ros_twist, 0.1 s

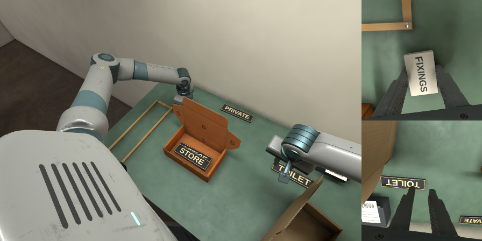R 558 -59 223, 23 4 -97, -15 99 0, 26. L 573 484 14, 0 0 -100, 95 32 0, 51. Base. Camera 143 -93 946, 32 48 -81, 75 -66 -9

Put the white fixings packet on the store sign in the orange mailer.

right_twist: {linear: {x: 0.000, y: 0.000, z: 0.000}, angular: {x: 0.00, y: 0.00, z: 0.00}}
right_gripper: {position: 0.026}
left_twist: {linear: {x: 0.000, y: 0.000, z: 0.149}, angular: {x: 0.00, y: 0.00, z: 0.00}}
left_gripper: {position: 0.047}
cmd_vel: {linear: {x: 0.000, y: 0.000}, angular: {z: 0.00}}
